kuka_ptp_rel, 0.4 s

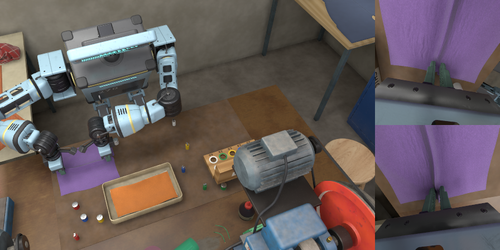R joints 121 76 -88 128 87 -89 -37, 409 -341 14, 0 0 -100, 100 -1 0, 12. L joints 126 -10 -94 85 91 -87 5, 415 -142 14, 1 0 -100, -100 0 -1, 12. Torso joints 266. Base. Camera 1292 -89 1239, -58 22 -78, 37 93 -1

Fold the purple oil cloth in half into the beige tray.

R: PTP_REL {A1 -0.03, A2 0.19, A3 0.03, A4 0.13, A5 -0.03, A6 -0.04, A7 -0.08}
R: GRIP(6.2)
L: PTP_REL {A1 0.00, A2 0.19, A3 0.02, A4 0.22, A5 -0.05, A6 0.03, A7 0.01}
L: GRIP(6.9)
